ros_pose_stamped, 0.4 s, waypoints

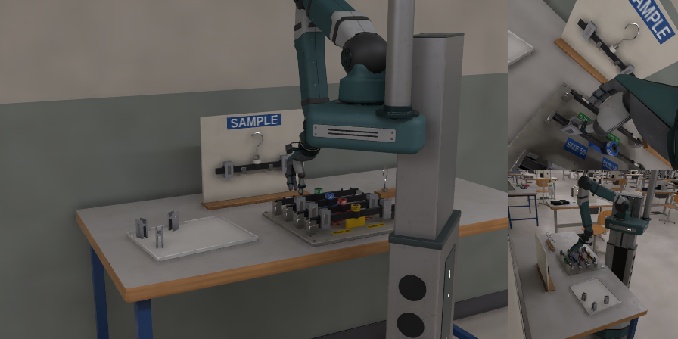R 339 -242 101, -2 1 -100, 73 -68 -2, 44, tips 15 17 124, 21 77 126, 4 76 125. Base. Camera -369 1445 593, 44 -87 -23, -89 -45 -1
pose: {position: {x: 0.3387, y: -0.2424, z: 0.1015}, orientation: {x: -0.918, y: -0.397, z: 0.005, w: 0.009}}
gripper: {position: 0.0441}
thumb: {thumb_x: 0.0146, thumb_y: 0.0171, thumb_z: 0.1243}
index: {index_x: 0.0210, index_y: 0.0766, index_z: 0.1257}
middle: {middle_x: 0.0044, middle_y: 0.0758, middle_z: 0.1250}
base: {forward: 0.0000, left: 0.0000, turn_left: 0.000}

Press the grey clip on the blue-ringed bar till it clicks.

pose: {position: {x: 0.3415, y: -0.2453, z: 0.0852}, orientation: {x: -0.919, y: -0.395, z: 0.002, w: 0.002}}
gripper: {position: 0.0440}
thumb: {thumb_x: 0.0147, thumb_y: 0.0170, thumb_z: 0.1243}
index: {index_x: 0.0209, index_y: 0.0768, index_z: 0.1256}
middle: {middle_x: 0.0045, middle_y: 0.0752, middle_z: 0.1251}
